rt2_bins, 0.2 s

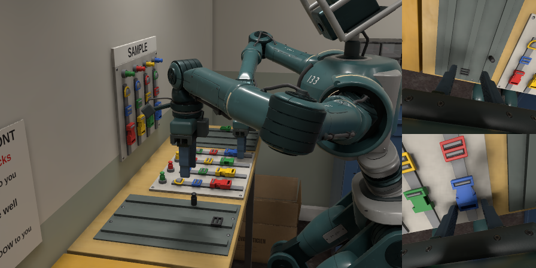R 320 -118 21, 0 0 -100, 0 -100 0, 46. L 387 305 140, 0 0 -100, 1 -100 0, 46. Base. Camera 170 1119 503, 21 -92 -32, -98 -22 -1

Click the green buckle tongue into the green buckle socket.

0 128 128 129 128 128 128 144 128 128 128 128 128 128 147 128 128 128
